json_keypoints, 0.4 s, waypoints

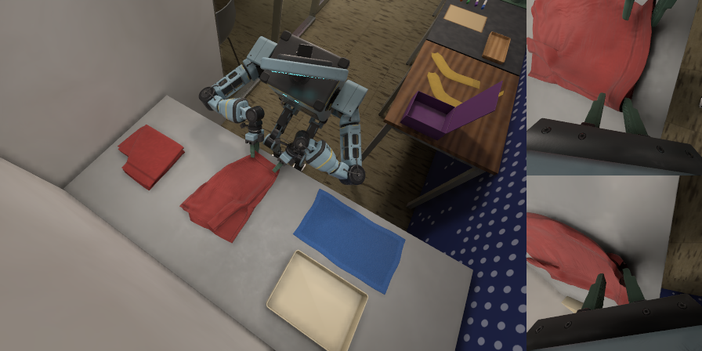R 472 -25 828, 46 32 -83, -87 -1 -49, 31. L 479 118 834, 49 -24 -84, -86 0 -50, 32. Base. Camera 993 334 1907, -37 -21 -90, -56 83 4
{"right": {"points": [416.2, -63.3, 927.4, 494.1, -24.7, 840.8, 449.2, -25.0, 815.6]}, "left": {"points": [420.1, 146.3, 934.4, 456.7, 117.6, 820.8, 501.3, 117.7, 846.9]}, "base": [0.0, 0.0, 0.000]}

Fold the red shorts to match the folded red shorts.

{"right": {"points": [415.7, -63.5, 929.0, 494.4, -25.1, 842.7, 447.8, -25.4, 816.6]}, "left": {"points": [418.3, 147.2, 937.9, 454.5, 118.5, 824.1, 499.9, 118.6, 850.6]}}
